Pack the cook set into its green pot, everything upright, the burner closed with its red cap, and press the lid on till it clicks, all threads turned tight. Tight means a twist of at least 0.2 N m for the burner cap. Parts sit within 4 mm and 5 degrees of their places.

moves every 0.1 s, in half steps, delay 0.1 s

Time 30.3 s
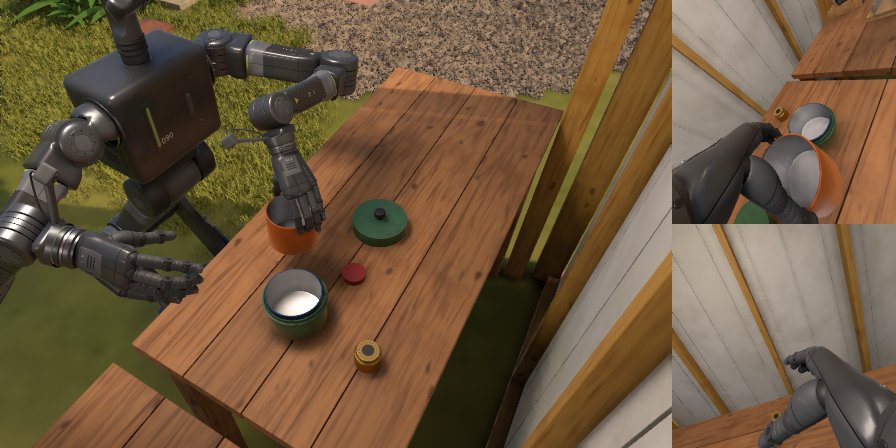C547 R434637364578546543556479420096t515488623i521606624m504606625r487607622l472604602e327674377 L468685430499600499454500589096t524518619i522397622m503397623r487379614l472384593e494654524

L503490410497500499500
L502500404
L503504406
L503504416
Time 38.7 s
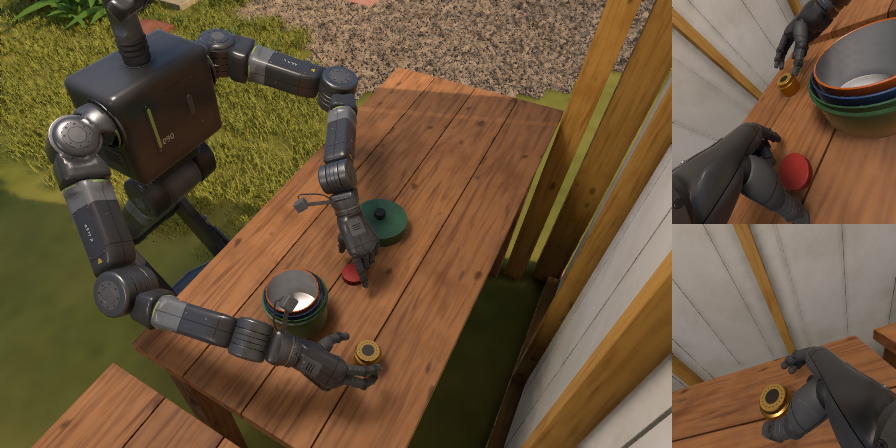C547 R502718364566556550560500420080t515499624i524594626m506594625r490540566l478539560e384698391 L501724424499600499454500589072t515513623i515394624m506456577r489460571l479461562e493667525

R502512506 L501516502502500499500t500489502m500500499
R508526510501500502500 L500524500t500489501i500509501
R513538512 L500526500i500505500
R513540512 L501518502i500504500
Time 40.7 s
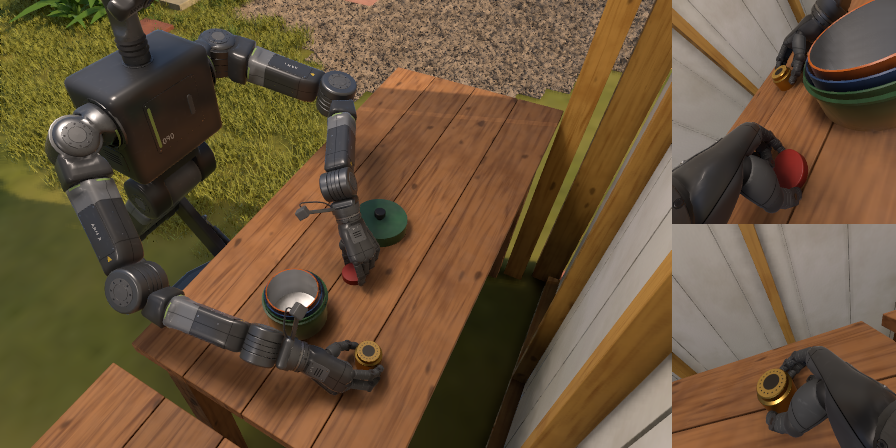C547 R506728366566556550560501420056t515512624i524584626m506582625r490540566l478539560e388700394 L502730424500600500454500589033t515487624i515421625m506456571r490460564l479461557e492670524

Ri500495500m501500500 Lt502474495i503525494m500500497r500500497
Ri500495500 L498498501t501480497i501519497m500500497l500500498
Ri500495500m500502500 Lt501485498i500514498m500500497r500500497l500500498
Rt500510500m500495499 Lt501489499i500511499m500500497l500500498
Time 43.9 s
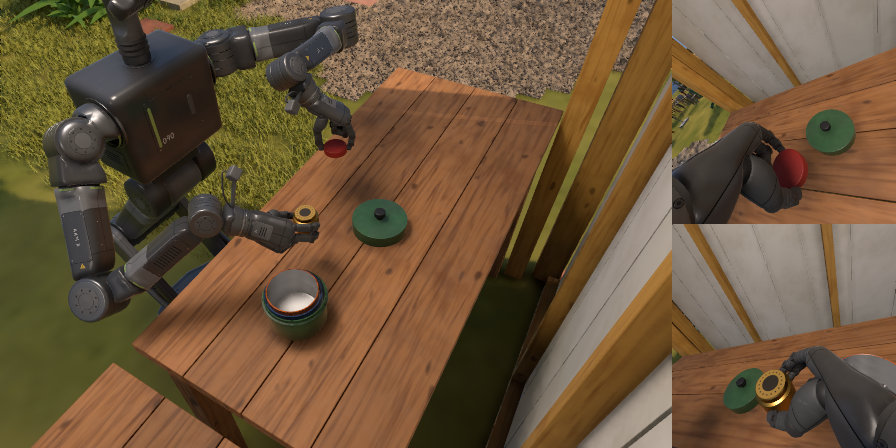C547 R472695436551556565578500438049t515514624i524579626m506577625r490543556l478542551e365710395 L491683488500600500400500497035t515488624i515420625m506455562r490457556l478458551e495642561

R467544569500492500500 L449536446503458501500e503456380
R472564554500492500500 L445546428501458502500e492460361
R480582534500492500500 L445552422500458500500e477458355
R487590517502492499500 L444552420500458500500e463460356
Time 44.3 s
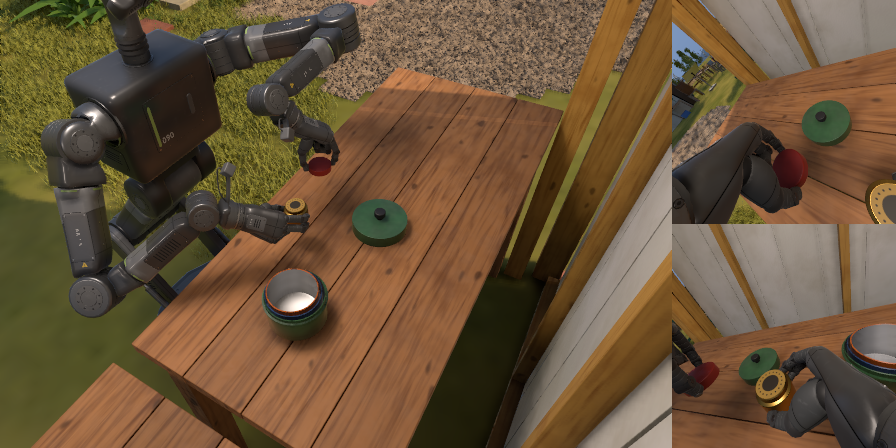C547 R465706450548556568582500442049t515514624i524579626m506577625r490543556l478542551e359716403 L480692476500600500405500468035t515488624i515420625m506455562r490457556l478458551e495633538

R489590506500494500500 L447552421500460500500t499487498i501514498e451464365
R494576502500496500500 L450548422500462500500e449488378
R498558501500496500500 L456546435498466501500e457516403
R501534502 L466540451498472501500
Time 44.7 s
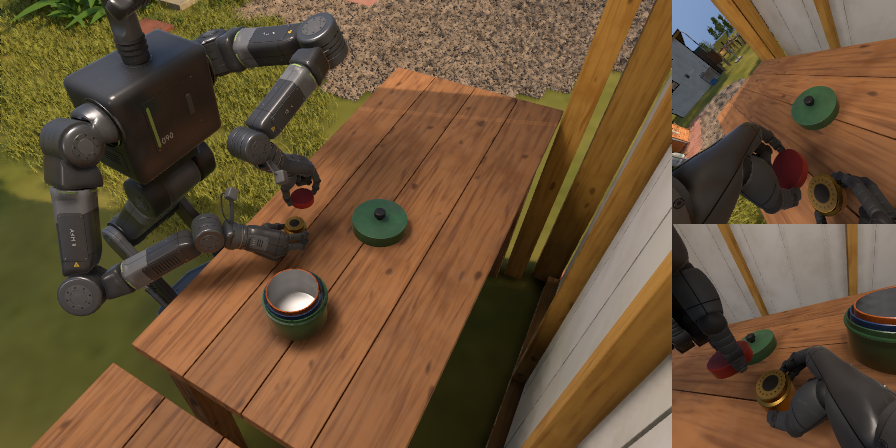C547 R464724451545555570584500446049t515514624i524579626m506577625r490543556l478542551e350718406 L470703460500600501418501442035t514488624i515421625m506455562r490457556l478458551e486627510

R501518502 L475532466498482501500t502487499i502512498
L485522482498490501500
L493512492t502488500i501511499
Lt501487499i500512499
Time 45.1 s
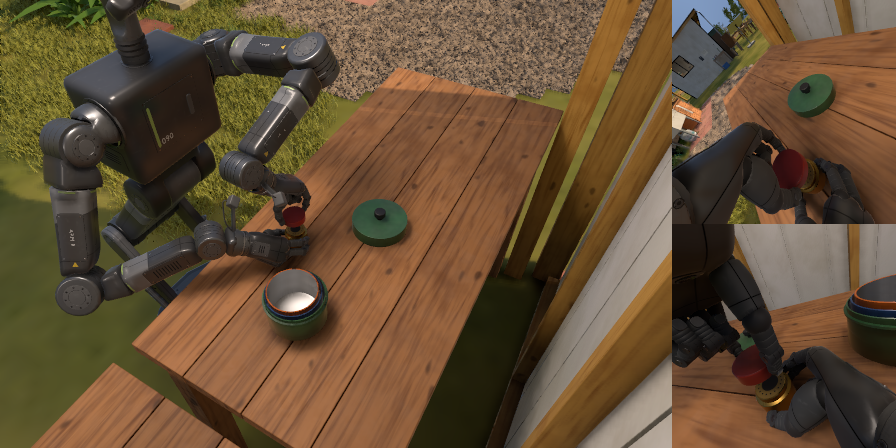C547 R464728451545555570584500446049t515514624i524579626m506577625r490543556l478542551e348718406 L465709453500600500426500432035t515488624i516421625m506455562r490457556l478458551e481632499

L501498502500500500500t501485499i501513499
Lt501484498i501515498
hold
L499504503t501477496i502522496m500501501
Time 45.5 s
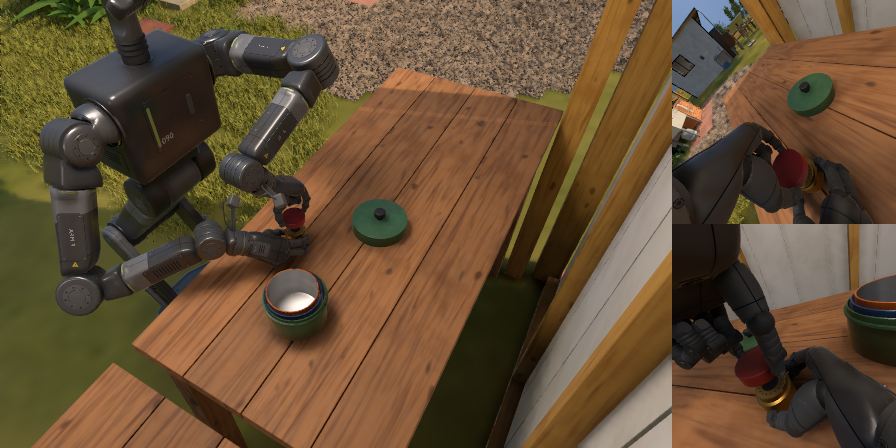C547 R464728451544556570584500446049t515514624i524579626m506577625r490543556l478542551e348718406 L465709453500600500426500432035t515488624i515421625m506455562r490457556l478458551e481633498

L499512504t502470494i503529493
L499524504t502470494i503530493
L499532504t503469493
L499534504499502498500m500499499
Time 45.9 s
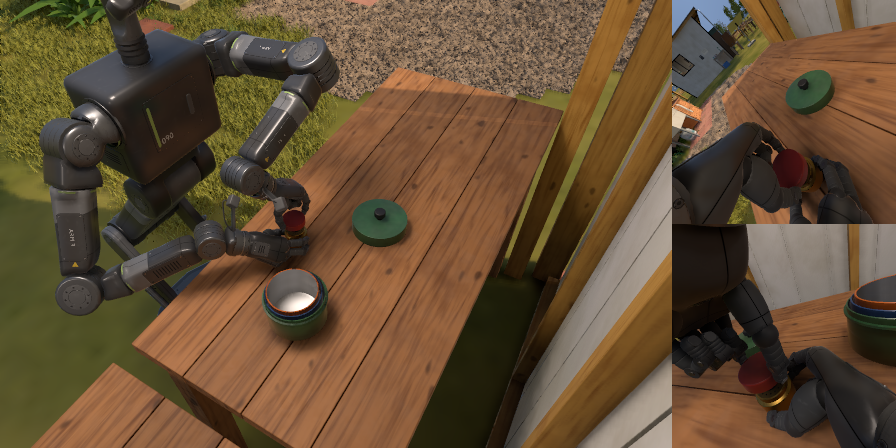C547 R464728451544556570584500446049t515514624i524579626m506577625r490543556l478542551e348718406 L465713453500600500426500432034t515487624i514421625m506455563r490457556l478458551e481635498

L499528504
L499520503
L501514502t501470493
L501506502
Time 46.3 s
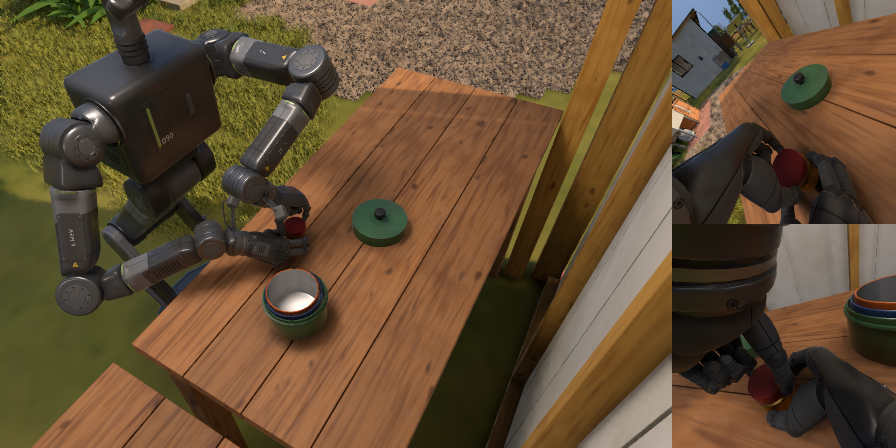C547 R464728451544556570584500446049t515513624i524579626m506577625r490543556l478542551e348718406 L465719453500600500426500433034t516487624i513421625m506454562r490457556l478458551e481639496

Li505531492
L499502504
hold
L501502502500500500500
L501502502500516500500
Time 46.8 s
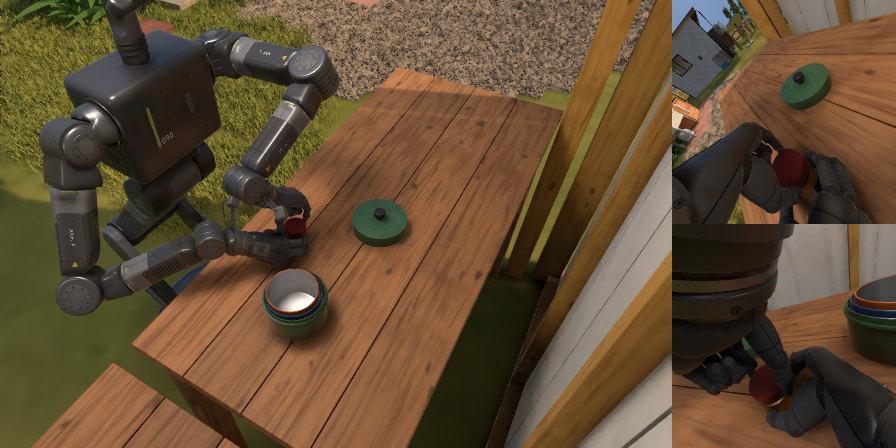C547 R464728451545556570584500446049t515513624i524579626m506577625r490543556l478542551e348718406 L465719453500600500426500433034t516487624i515421625m506454562r490457556l478458551e481639497

L501502502500544500500
L501502502500574500500e505472515
L501502502500594500500e518476532
Re500500500 L499502503500606500500e534502556
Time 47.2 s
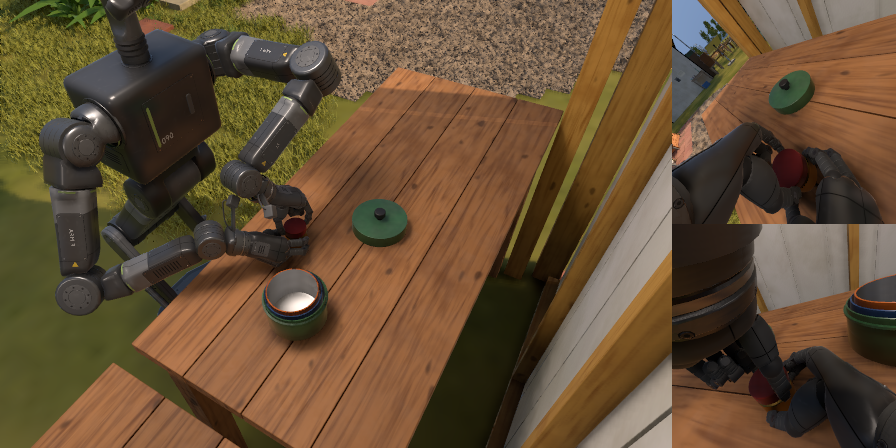C547 R464728451545556570584500446049t515513624i524579626m506577625r490543556l478542551e348718406 L465719453500600500410500456034t515487624i514421625m506454562r490457556l478458551e482636499

L501502502500608500500e543514574
L501502502499610498500
L499502503499608498500
L499502503500608500500e527478590
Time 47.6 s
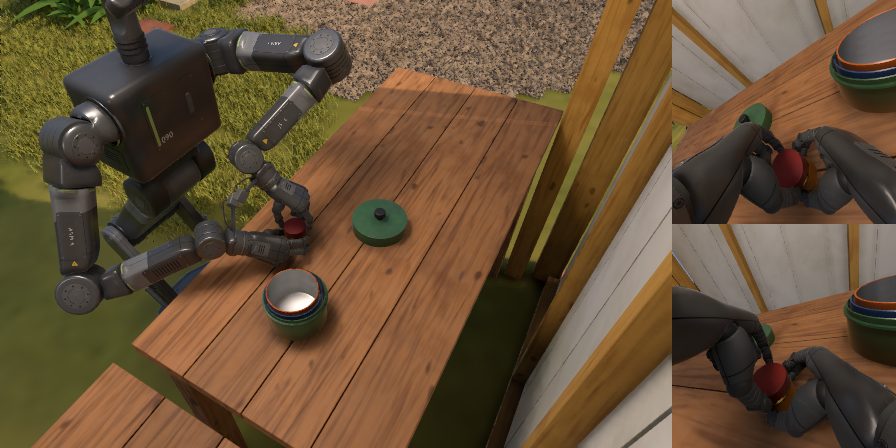C547 R464728451545556570584500446049t515513624i524579626m506577625r490543556l478542551e348718406 L465719453500600500405500530034t515487624i514421625m506454562r490457556l478458551e489636512

L499502503500610500500e522476592
L499502503498610501500e512472583
L499502503498610501500e499458558
L498500501498590501500
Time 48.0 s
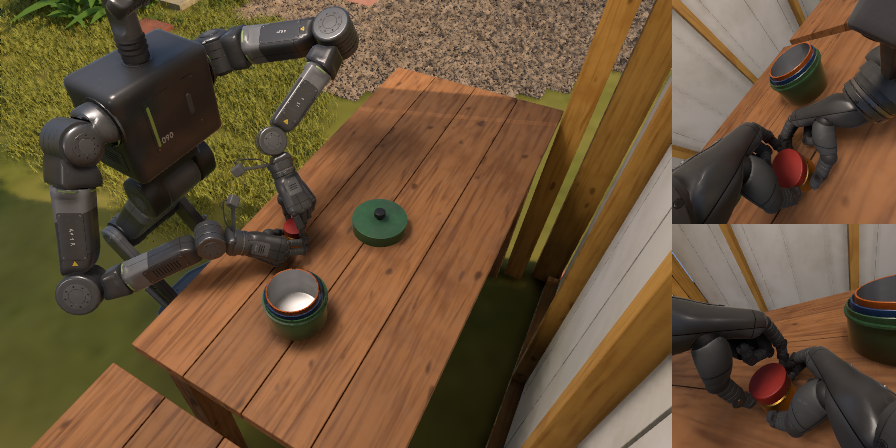C547 R464728451545556570584500446049t515513624i524579626m506577625r490543556l478542551e348718406 L465720453500600501453499588034t514487624i514421625m506454562r490457556l478458551e493630530

L498500501498554501500
L498500501498528501500
L498500501498518501500
L499500503498518501500
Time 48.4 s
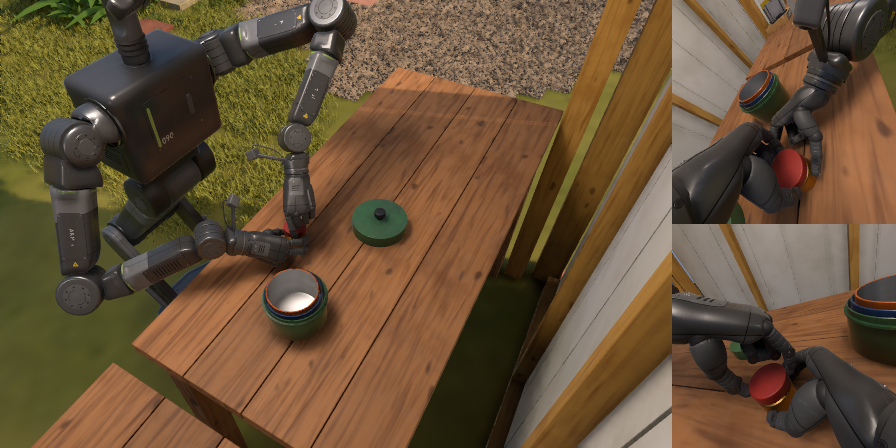C547 R464728451544556570584500446049t515513624i524579626m506577625r490543556l478542551e348718406 L465720453500600500495500600034t514487624i515421625m506454562r490457556l478458551e492622532

L499500503500518500500
L500502500500516500500
L498502501500516500500e495492491
L498500501498516501500
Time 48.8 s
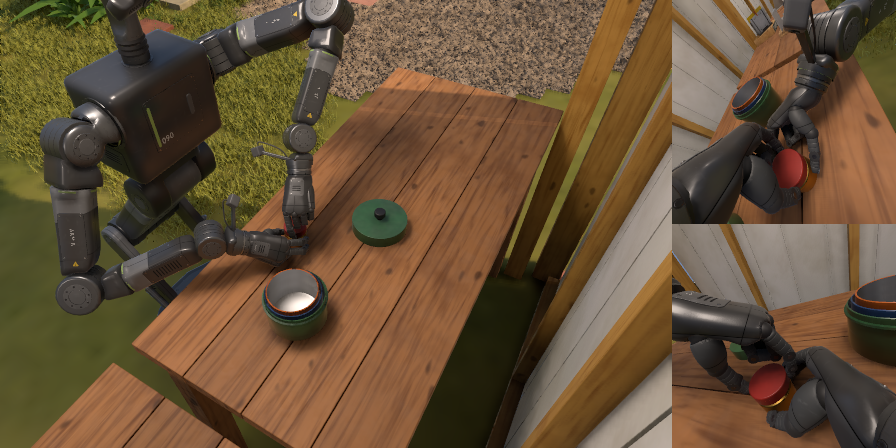C547 R464728451545556570584500446049t515513624i524578626m506577625r490543556l478542551e348718406 L465720453500600500507500600034t514487624i515421625m506454562r490457556l478458551e490618530

L499500503498516501500
L501500502500516500500
L499502503500518500500e490486484
L497502503500518500500e491488486
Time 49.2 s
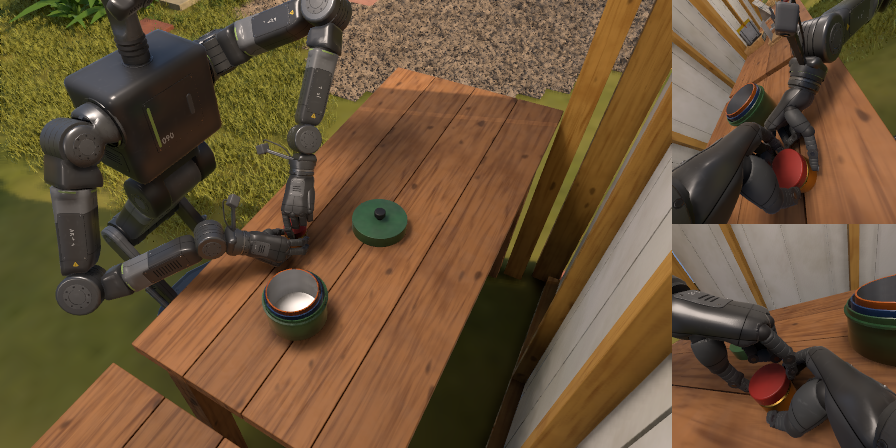C547 R464728451545556570584500446049t515513624i524578626m506577625r490543556l478542551e348718406 L465720453500600500518500598034t514487624i515421625m506454562r490457556l478458551e487615527

L490504495498516501500e506514498
L474506481496516501500e547590543
L480502486497516503500e570662590
Rt506545486m500481494 L512498509499512503500t507465494i503523494e553670611
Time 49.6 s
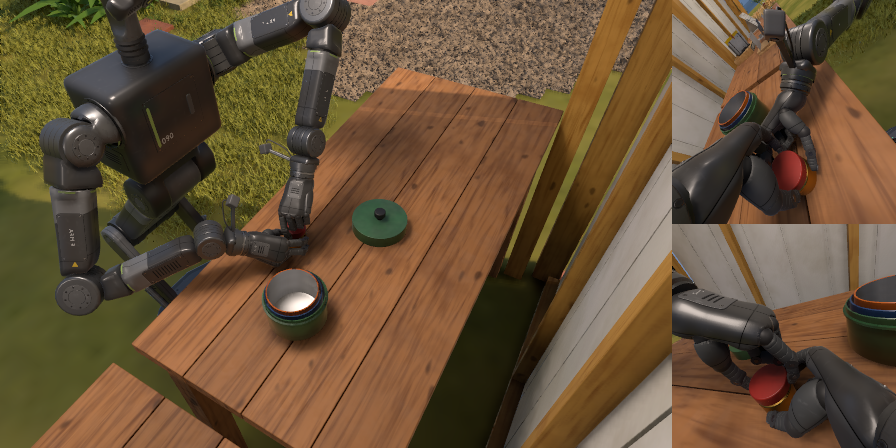C547 R463728450545556570584500446049t514512624i524577625m506576625r490543556l478542551e348718406 L463720452501600500530500595036t510491624i514426625m506454562r490457556l478458551e490620529

L521498518500510500500t509463494i503520495e523608577
Re503506503 L512498511500510500500
L501498502500512500500t505466493i504527493
L498500501500512500500t503468493e501502496
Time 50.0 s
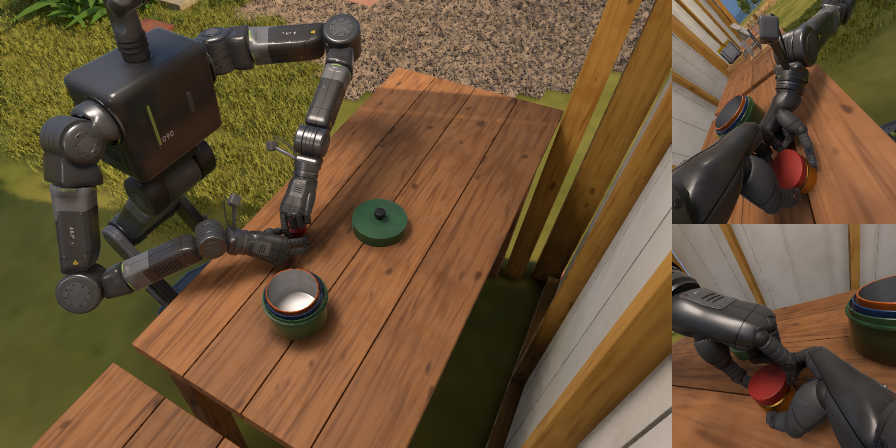C547 R464728451545556570584500446049t515512624i524577626m506576625r490543556l478542551e348718406 L465720453500600500538500593034t514488624i515422625m506454562r490457556l478458551e497643544

Re498500501 L498498501500510500500
L500498500500510500500
L500498500500512500500
L499502503500512500500
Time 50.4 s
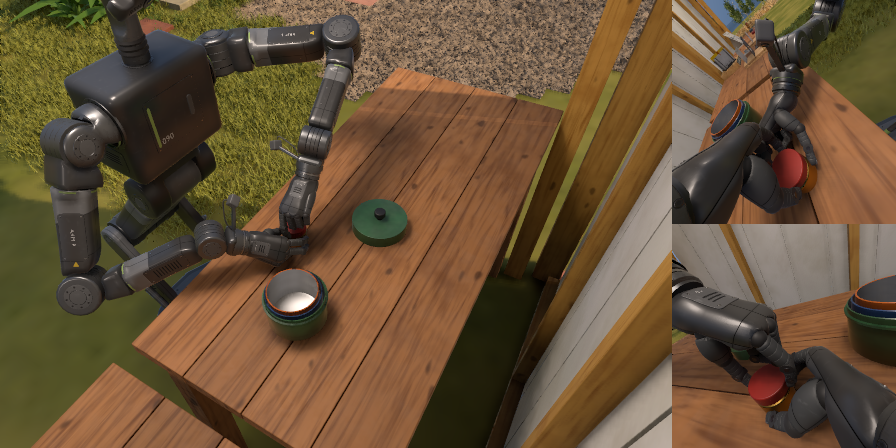C547 R464728451545556570584500446049t516512624i524577626m506576625r490543556l478542551e348719407 L465720453500600500545500589034t515487624i516422625m506454562r490457556l478458551e497643543

L498498501500512500500
L498498501500512500500
L500498500500512500500
L500498500500512500500e500500494
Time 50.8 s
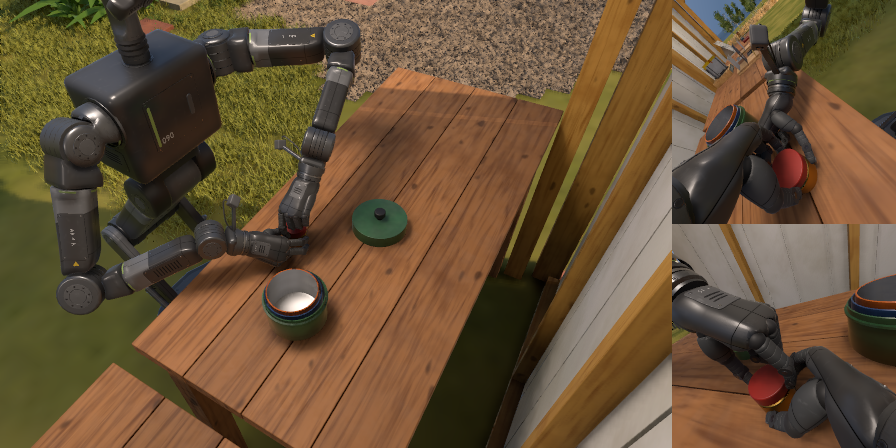C547 R464728451545556570584500446049t516512624i524577626m506576625r490543556l478542551e348719407 L465720453500600500553500585034t515487624i516422625m506454562r490457556l478458551e497646543

L498498501500512500500
L498498501500512500500
L498498501500514500500
L498500501500538500500
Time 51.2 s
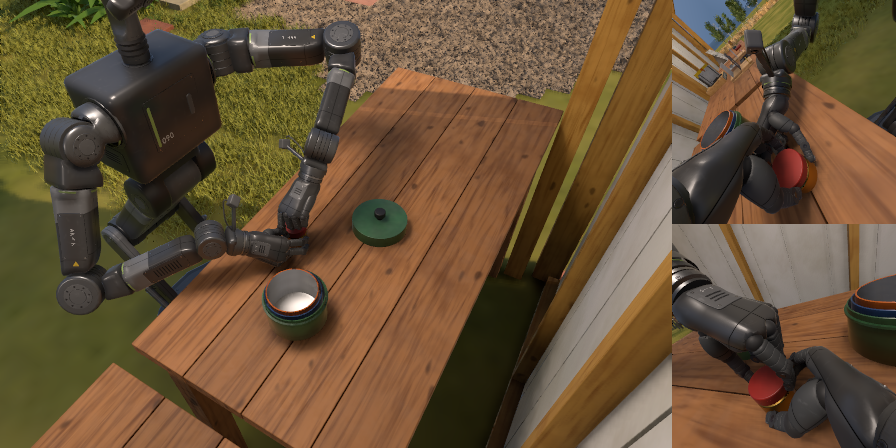C547 R464728451545556570584500446049t516512624i524577626m506576625r490543556l478542551e348719407 L465720453500600500560500580034t515487624i516422625m506454562r490457556l478458551e497646542

L498500501500568500500
L498500501500590500500e494538441
L500500500500602500500
L498498501500606500500e483516409
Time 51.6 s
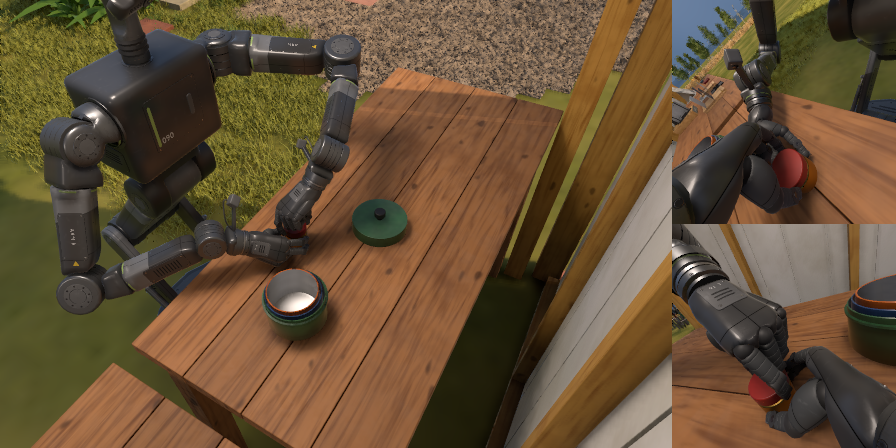C547 R464728451545556570584500446049t516512624i524577626m506576625r490543556l478542551e348719407 L465720453500600500588500548034t515487624i516422625m506454562r490457556l478458551e496654536

L498498501499608498500
L498498501499608498500e471498406
L499496503499608498500
L501494502501600497500
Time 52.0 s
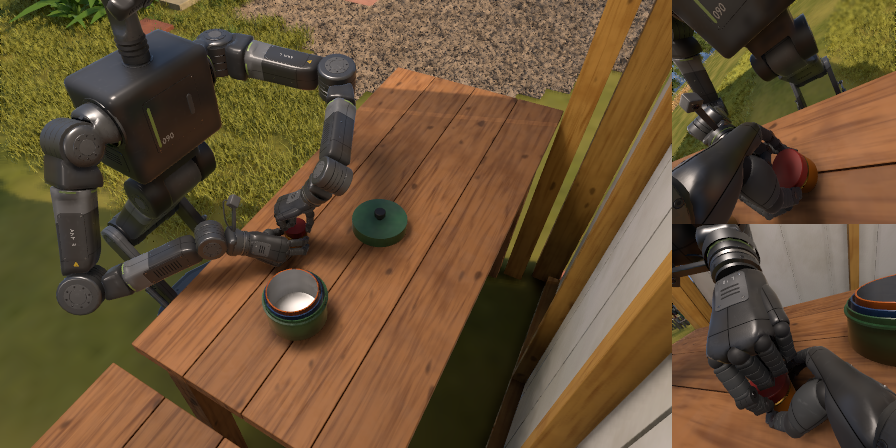C547 R464728451545556570584500446049t516512624i524577626m506576625r490543556l478542551e348719407 L465720453499600500596501474034t515487624i516422625m506454562r490457556l478458551e492656517

L501494502501588497500e470488438
L501496502499564498500
L501496502499532498500
Rt502545486i497477494m500482495
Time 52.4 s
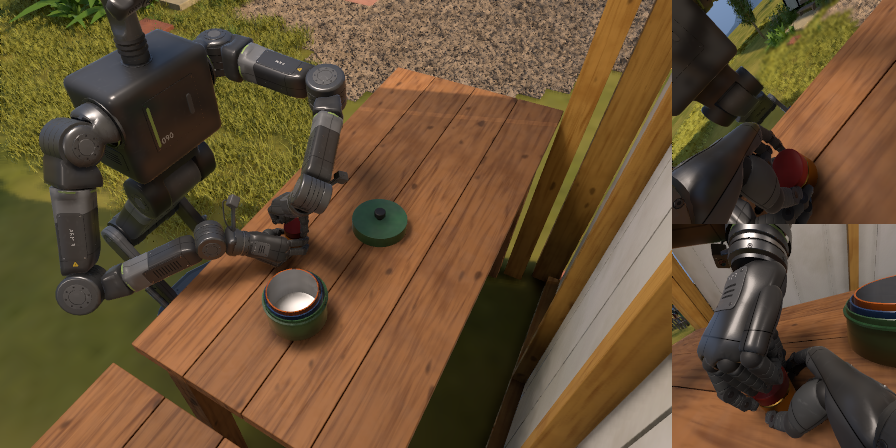C547 R464728450545555570584500446049t516512624i524578626m506576625r490543556l478542551e348718407 L465720453500600500563500423034t517487624i516422625m506454562r490457556l478458551e486655504

hold
hold
Lt500484498i501515498
Lt501500500i500501500
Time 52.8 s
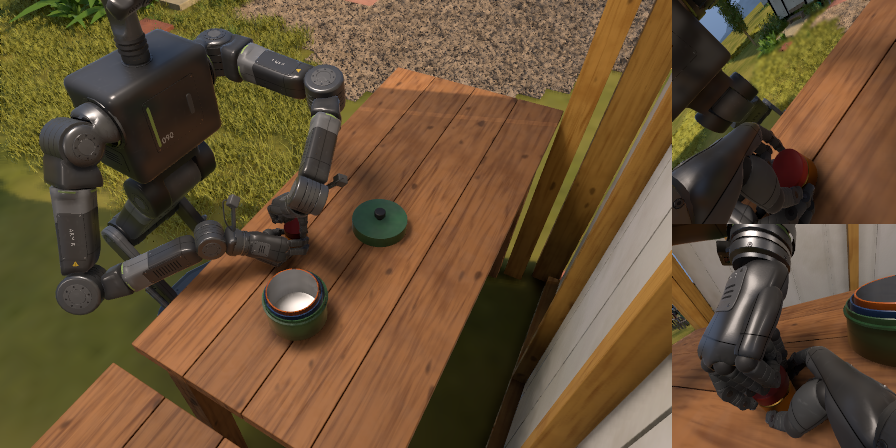C547 R464728451545555570584500446049t516513624i523578626m507576625r490543556l478542551e348718407 L465720453500600500560500420034t517487624i516422625m506454562r490457556l478458551e486655504

Lt500501500i500499500
Lt500502500i501499500
Lt500503500i501499500
Lt500504500i501499500
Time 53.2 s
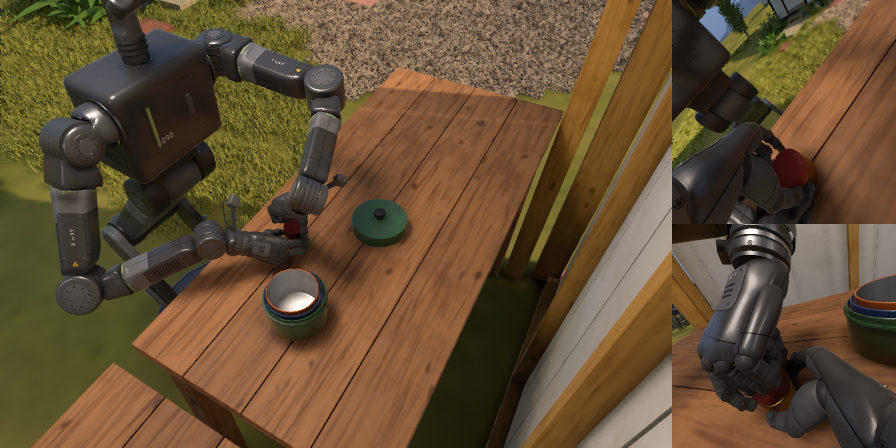C547 R464728451545556570584500446049t515513624i523578625m507576625r490543556l478542551e348718407 L465720453500600500560500420037t517488624i515418625m506454562r490457556l478458551e486654504

Lt499507500i500495500m500501504r500500503l500501501
Lt498507500i499494500m500501506r500501504l501502505
Lt497507500i499497500l500501504
Lm500500506r500502506l500501503
L499496503t497506499m500500505l500500502
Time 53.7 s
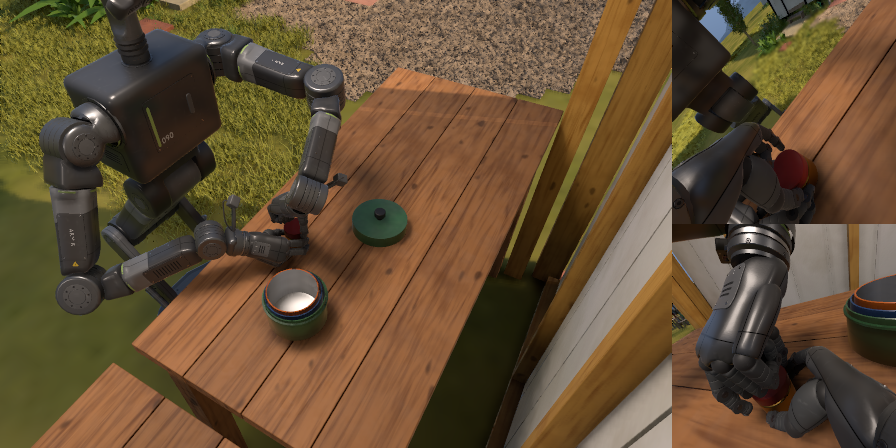C547 R464728451544556570584500446049t515513624i523578625m507576625r490543556l478542551e348718407 L465719453500600500560500420041t517490625i515413625m506456568r490458560l478460555e486654504

L499488503i500501500m500501505r500501505
L500484500500484500500t497506499r500500502l501500502
L500484500500454500500r500500502e514494523
L501490502500426500500t500500501m500500501l500500502e525498546
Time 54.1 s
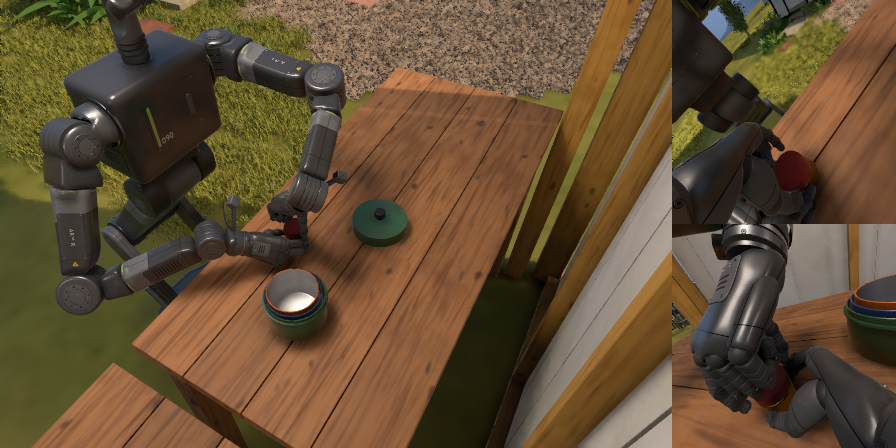C547 R464728451544556570584500446049t515513624i523578625m507576625r490543556l478542551e348718407 L465718453500600500563500423044t514495624i515414625m506456573r490460565l478460557e487654505

L499494504500408500500t502496501l500500502e531502570
L499496504498396501500
L501498502498392501500e531500589
L501500502500392500500
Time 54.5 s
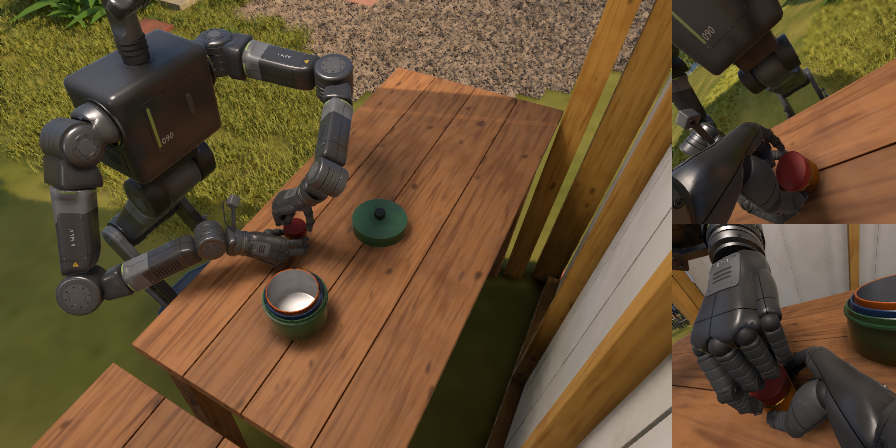C547 R464728451544556570584500446049t515513624i523578625m507576625r490543556l478542551e348718407 L465716453501600500599500484043t515493625i515414625m506456574r490460566l478460559e494654522

L498498501500394500500e520486593
L498496501498394501500
L499498503498394501500e507456576
L499498503498406501500e501434552
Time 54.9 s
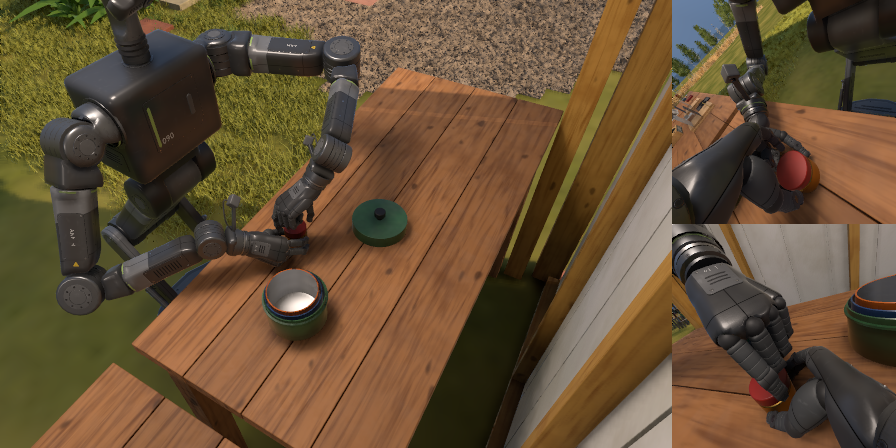C547 R464728451544556570584500446049t515513624i523578625m507576625r490543556l478542551e348718407 L465717453500600501587499550042t515492625i515414625m506456574r490460566l478460559e497651536

L498496501498426501500
L497498499498442501500
Rm499480494 L498500501500450500500
L498498501500450500500e494464494
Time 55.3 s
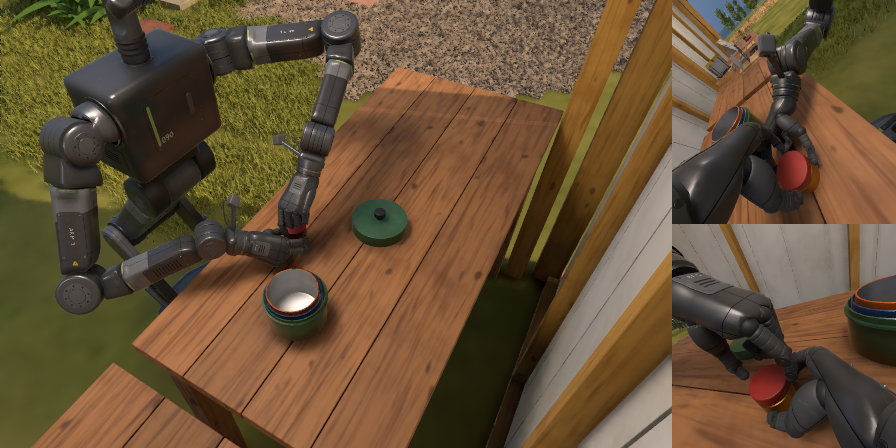C547 R464728451544556570584500446049t514513624i523578625m507577625r490543556l478542551e348718407 L465717453500600500546500589042t515492625i515414625m506456574r490460566l478460559e496639543

Re498500501 L496498501500448500500e501504508
L498498501500448500500e507542519
L503498501500446500500
L503498501500438500500
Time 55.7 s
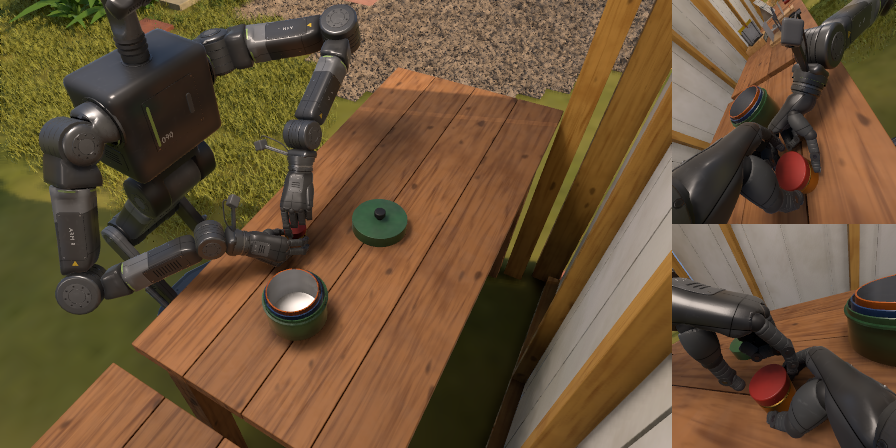C547 R464728451544556570584500446049t515513624i523578625m507576625r490543556l478542551e348718407 L465717453500600500512500599042t515492625i515414625m506456574r490460566l478460559e496638544

L502498499500420500500
L499500498500404500500e499542448
L499498498499396498500
L499498498499394498500e488526405
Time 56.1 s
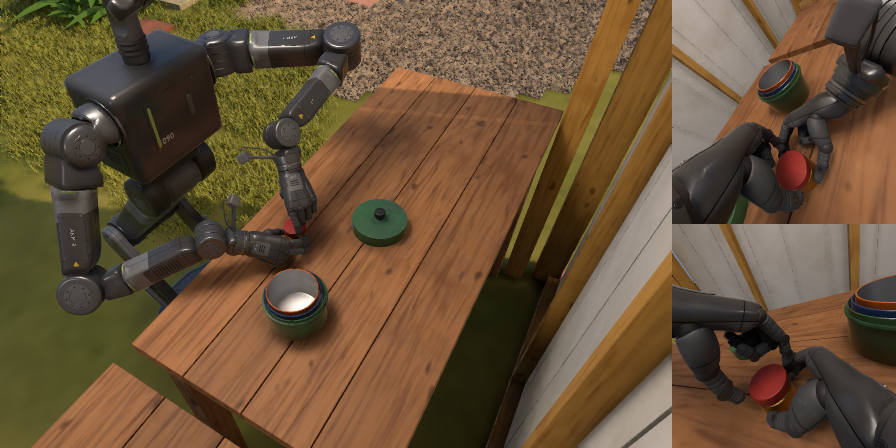C547 R464728451544556570584500446049t515513624i523578625m507576625r490543556l478542551e348719407 L465717454499600500458499591042t515492625i515414625m506456574r490460566l478460559e497647540

L498500501500392500500
L498500501502392499500e474526395
L498500501504392499500e467498395
L498500501504392499500e463470401
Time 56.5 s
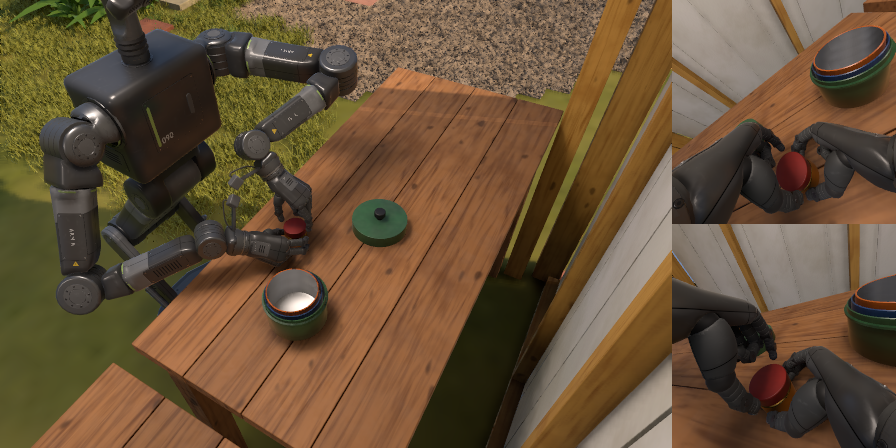C547 R464728451544556570584500446049t515513624i523578625m507576625r490543556l478542551e348719407 L465716453499600499407500536042t515492625i515414625m506456574r490460566l478460559e494653521

L499498503502394499500e458452411
L497500503502396499500e459448425
L499500503502406499500e462452441
Rt505544486i499478495m499480494 L501504502500428500500e472462461
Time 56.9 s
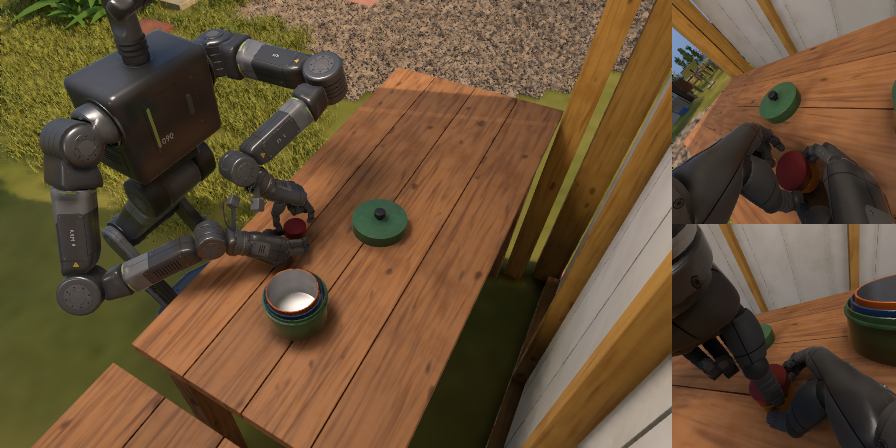C547 R464728451544556570584500446049t515513624i523578625m507576625r490543556l478542551e348719407 L465717454500600500408500461042t515492625i515414625m506456574r490460566l478460559e486646503

L501512502501460502500
L499514503
L499510503
hold
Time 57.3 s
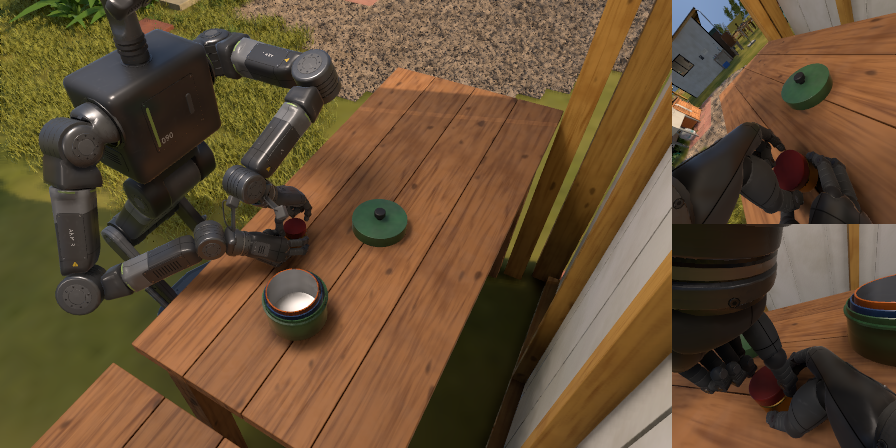C547 R464728451544556570584500446049t515513624i524578625m506576625r490543556l478542551e348718407 L465719453500600501426500432042t515492625i515414625m506456574r490460566l478460559e482642497

hold
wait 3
L503500501
hold
hold
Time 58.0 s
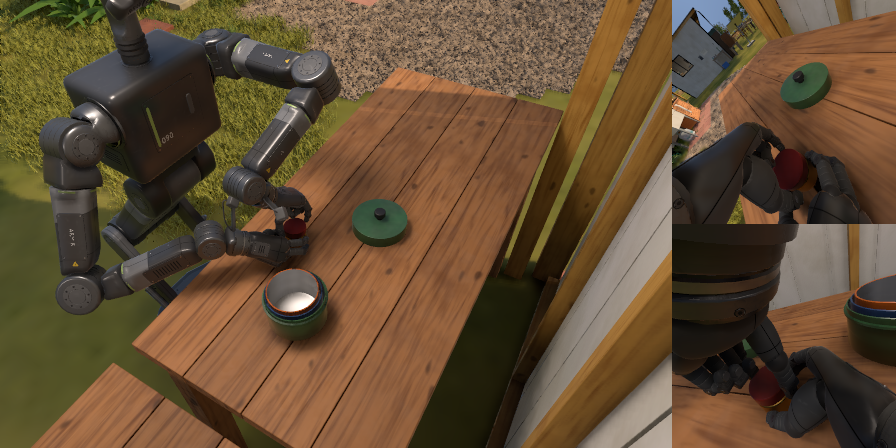C547 R464728451544556570584500446049t515513624i524578625m506576625r490543556l478542551e348718407 L465720453500600500426500433042t515492625i515414625m506456574r490460566l478460559e482643497

hold
Lt500498500i500504500
Lt500493500i500509500
Lt500490500i500512500
Lt500490500i500512500
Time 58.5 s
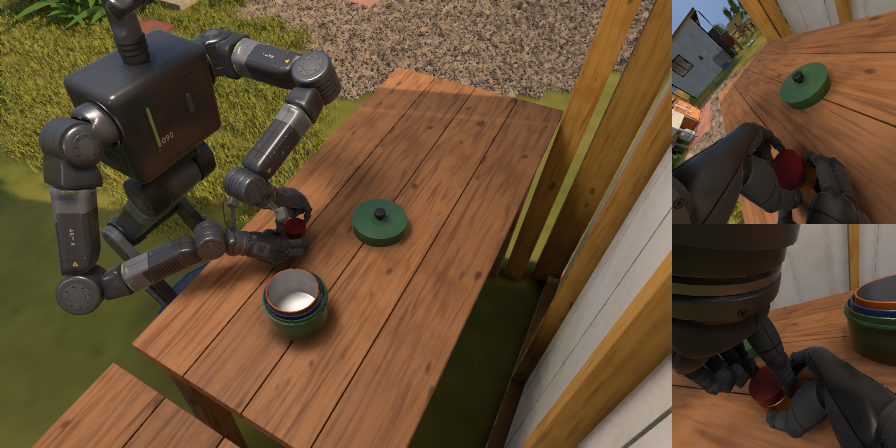C547 R464728451544556570584500446049t515513624i524578625m506576625r490543556l478542551e348718407 L465720453500600500426500433036t515489625i515419626m506456574r490460566l478460559e482643497

Lt500495499i500506499r500500499
Lt501484498i502517497m500500497r500500497l501500498
Lt502473495i503527494
Lt502472495i503528494m500500497r500500497l501499497
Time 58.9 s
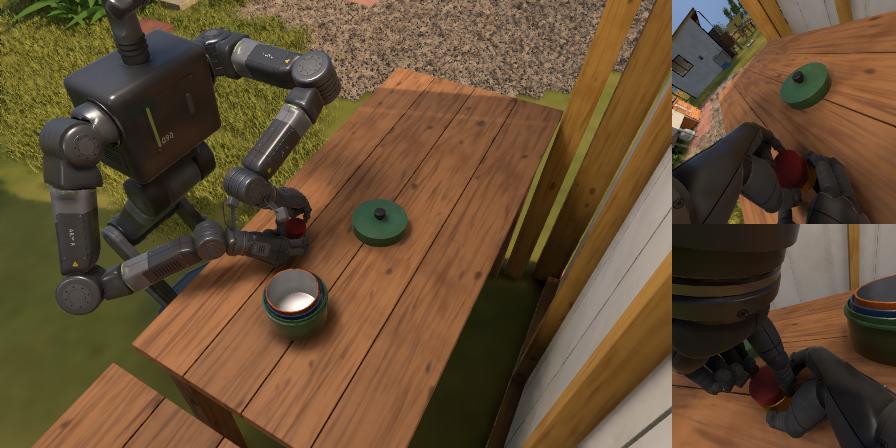C547 R464728451544556570584500446049t515513624i524578625m506576625r490543556l478542551e348718407 L465720453500600500426500433034t515488624i515421625m506456573r490460565l479460558e482643497

L499498503497510499500t502469494i503530493m500500497r500500497
L499500503497538499500m500500497l501500498e502484506
L501502502500568500500m500500497r500500497l500500498
L501502502500592500500m500500497l500500498
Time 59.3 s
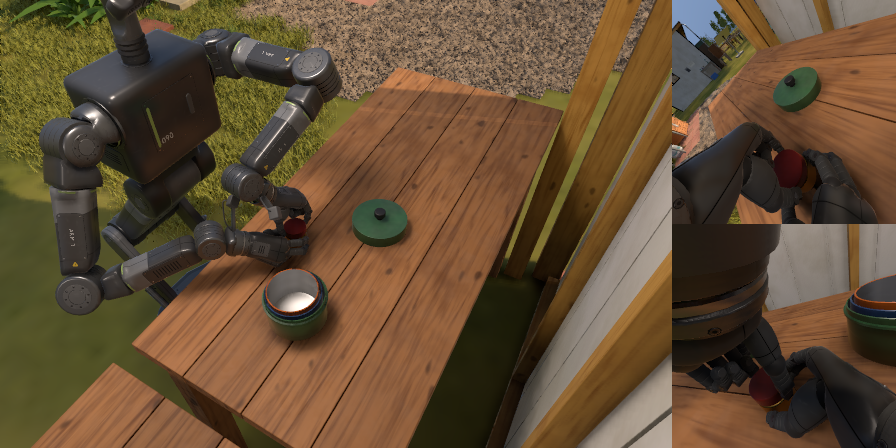C547 R464728451545556570584500446049t515513624i524578625m506576625r490543556l478542551e348718407 L465720453500600500415500447033t515487624i513422625m506456569r490460562l479460556e482641498

L501502502500606500500
L499502503500614500500i505530492m500500497r500499497l500499498e540498573
L499502503500614500500e547514592
L501502502500614500500m500500497l500499498
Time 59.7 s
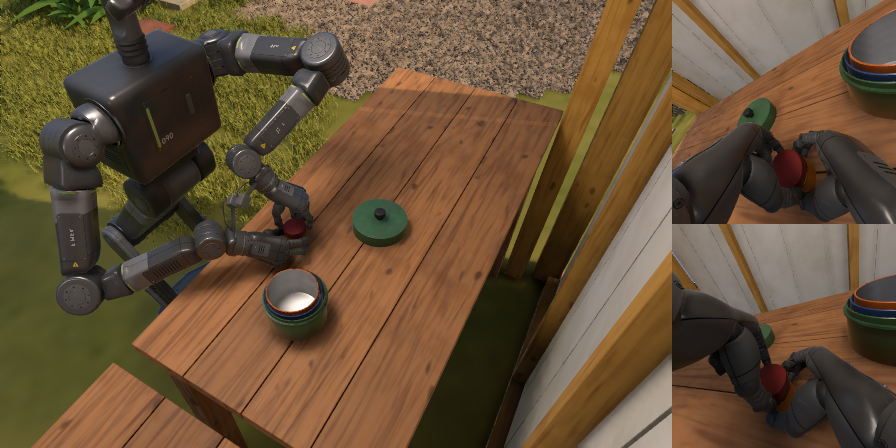C547 R464728451545556570584500446049t515513624i524578625m506576625r490543556l478542551e348719407 L465720453500600500402500520033t515487624i514422625m506456566r490460559l478459553e487637508

L501500502498614501500e531482600
L501500502498612501500t500470494m500499498r500499499l500499498e518470593
Re499498498 L500500500498612501500
L498502501500608500500
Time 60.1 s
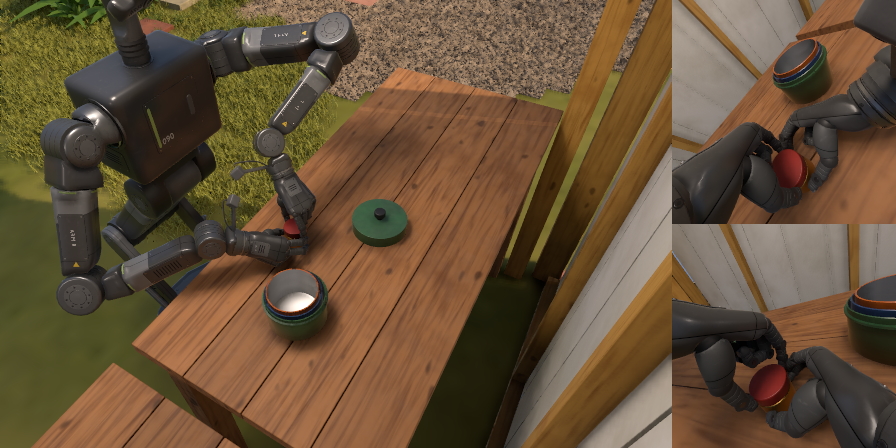C547 R464728451545556570584500446049t516513624i524578625m506576625r490543556l478542551e348719407 L465721453500600500448500585034t515488625i514422625m506456563r490459557l478458551e494634527

L501502502498600501500r500499499
L503502501499568503500
L502498499498536501500
L502500499500520500500
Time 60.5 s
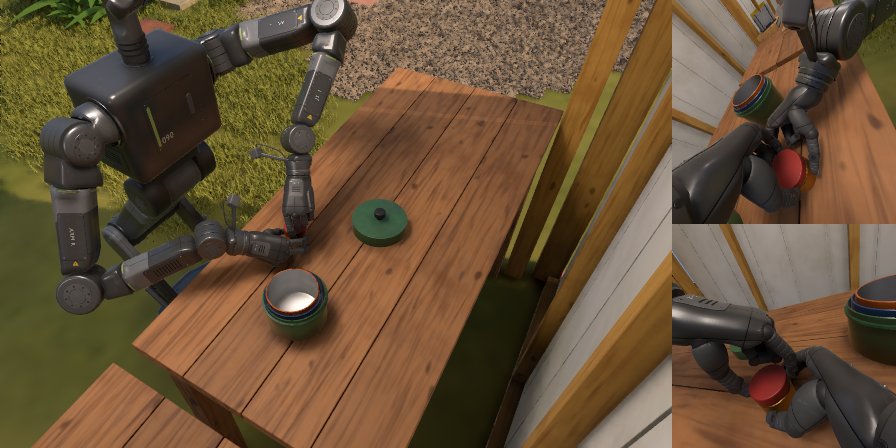C547 R464728451544556570584500446049t516513624i524578626m506576625r490543556l478542551e348718407 L465720453500600500505500600034t514488624i514422625m506455563r490458556l478458551e492624533

L502500499500516500500e492484488
L500500500500514500500
L501500502500516500500
L499500503501516502500e486476477
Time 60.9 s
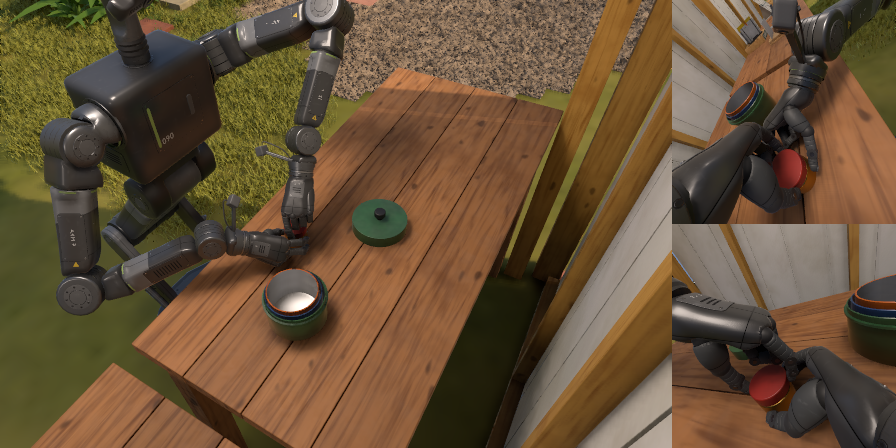C547 R464728451545556570584500446049t516513624i524578625m506576625r490543556l478542551e348719407 L465721453500600500517500599034t514488624i514422625m506455563r490458556l478458550e490619530

L497502503501516502500e486480477
L497500499498516501500e490488484
L492504490497516499500e529554528
L495500493497516499500e559622585
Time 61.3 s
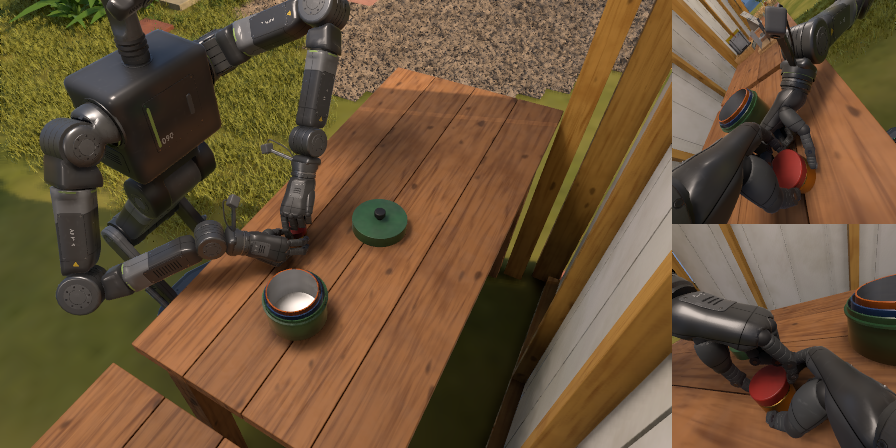C547 R464728451545556570584500446049t515513624i524578625m506576625r490543556l478542551e348719407 L465721453500600500529500596034t514488624i514423625m506455563r490458556l478458550e487614526

L506498506501516502500t504468494i504527494r499499500e550622588
L510500509501518502500e525582553
L506500504500526500500t504467493i504527493e513560531
L500500500500544500500e511582519
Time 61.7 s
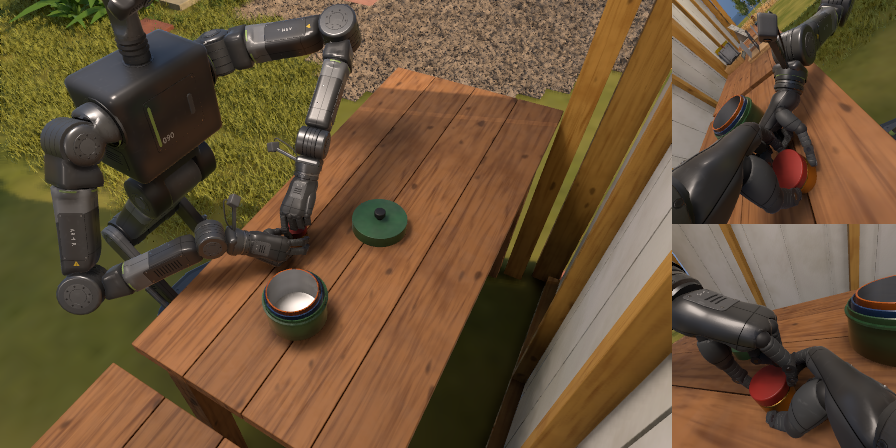C547 R464728451545556570584500446049t516513624i524578625m506576625r490543556l478542551e348719406 L465721453500600500541500591034t515488624i515423625m506455563r490457556l478458550e495634539

L498500501500558500500t501469493i503529492e508598510
L498500501498566501500e502600499
L501498502500582500500
L500496500500600500500
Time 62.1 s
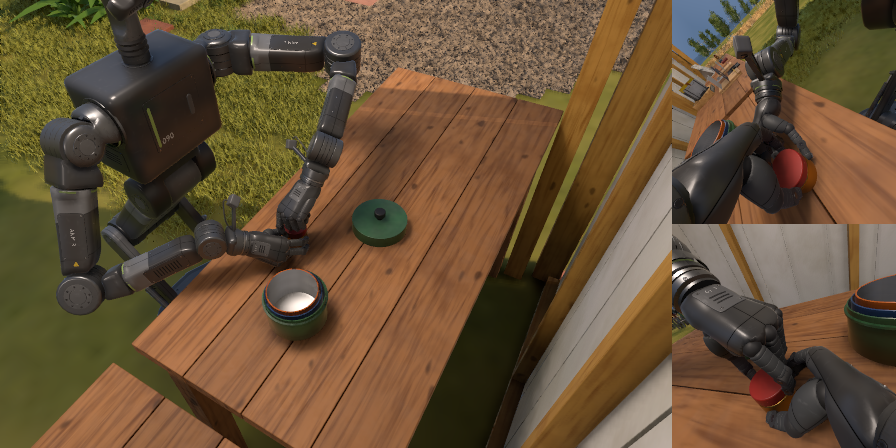C547 R464728451545556570584500446049t516513624i524578626m506576625r490543556l478542551e348719407 L465721453500600500575500566034t515488624i515422625m506455563r490457556l478458550e497652541

L497496499501598502500
L497494499501586502500
L498494501500554500500
hold
